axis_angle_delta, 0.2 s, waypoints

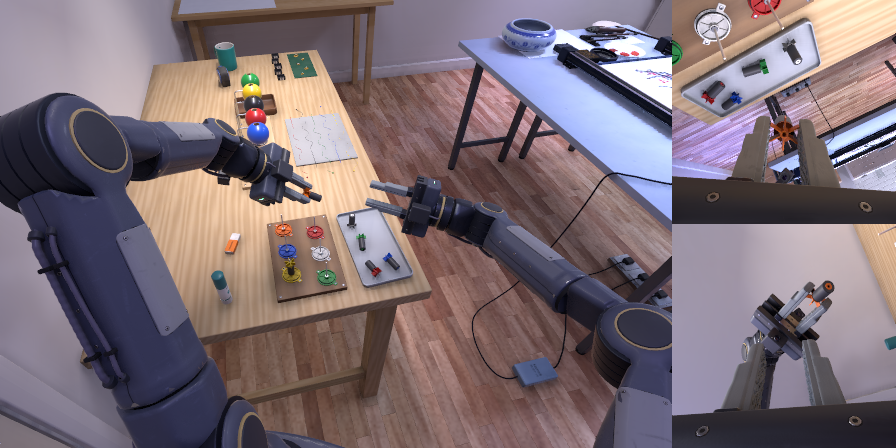R 580 212 218, -16 98 10, -36 3 -93, 29. L 548 357 191, 51 -46 -73, 86 30 42, 21. Camera 46 36 722, 62 30 -73, 44 -90 0

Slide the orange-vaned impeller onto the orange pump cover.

right position: 0.0 -0.1 0.0; rotation: 0.33 -0.47 0.82 0.2
left position: 0.3 1.6 -1.1; rotation: 0.82 0.57 -0.09 10.6; gripper: 0.0
